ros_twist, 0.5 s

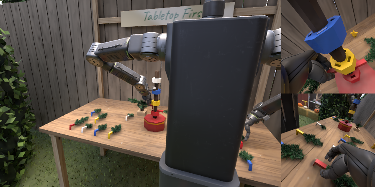R 369 -244 46, -39 0 -92, 0 100 0, 31, tips 13 17 105, 20 60 105, 5 62 105, -8 34 55, -18 33 50. L 404 317 167, 5 -13 -99, -99 -12 -3, 7, tips 13 -26 105, 22 -44 106, 6 -47 105, -8 -36 47, -18 -35 43. Base. Camera -548 28 541, 90 33 -29, 35 -94 0

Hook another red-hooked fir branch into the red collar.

right_twist: {linear: {x: -0.008, y: -0.002, z: -0.019}, angular: {x: 0.00, y: 0.00, z: 0.00}}
right_gripper: {position: 0.015}
right_thumb: {thumb_x: 0.000, thumb_y: 0.011, thumb_z: 0.000}
right_index: {index_x: 0.000, index_y: -0.019, index_z: 0.000}
right_middle: {middle_x: 0.000, middle_y: -0.016, middle_z: -0.001}
right_ring: {ring_x: 0.000, ring_y: 0.000, ring_z: 0.000}
right_little: {little_x: 0.000, little_y: 0.000, little_z: 0.000}
left_twist: {linear: {x: 0.001, y: 0.001, z: -0.055}, angular: {x: 0.00, y: 0.00, z: 0.00}}
left_gripper: {position: 0.000}
left_thumb: {thumb_x: 0.000, thumb_y: 0.000, thumb_z: 0.000}
left_index: {index_x: 0.000, index_y: 0.000, index_z: 0.000}
left_middle: {middle_x: 0.000, middle_y: 0.000, middle_z: 0.000}
left_ring: {ring_x: 0.000, ring_y: 0.000, ring_z: 0.000}
left_little: {little_x: 0.000, little_y: 0.000, little_z: 0.000}
cmd_vel: {linear: {x: 0.000, y: 0.000}, angular: {z: 0.000}}
